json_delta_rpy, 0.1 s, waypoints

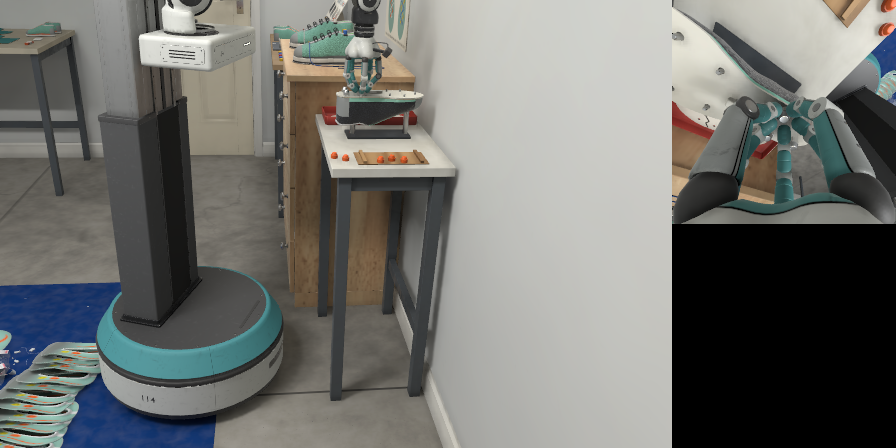R 495 236 975, 0 0 -100, -100 -2 0, 19, tips 0 -17 147, 17 -5 146, 11 15 146, -10 14 146, -16 -5 147. Camera 830 -1531 1379, -20 88 -43, 97 23 3

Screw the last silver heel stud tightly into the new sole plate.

{"arm": {"position": {"x": -0.4, "y": -0.3, "z": -4.8}, "rotation": {"roll": 0.0, "pitch": -0.4, "yaw": 13.0}, "thumb": {"thumb_x": 0.0, "thumb_y": -0.1, "thumb_z": 0.0}, "index": {"index_x": 0.1, "index_y": 0.0, "index_z": 0.0}, "middle": {"middle_x": -0.8, "middle_y": -0.8, "middle_z": 0.0}, "ring": {"ring_x": -0.1, "ring_y": 0.3, "ring_z": 0.2}, "little": {"little_x": -0.4, "little_y": 0.0, "little_z": 0.2}}}
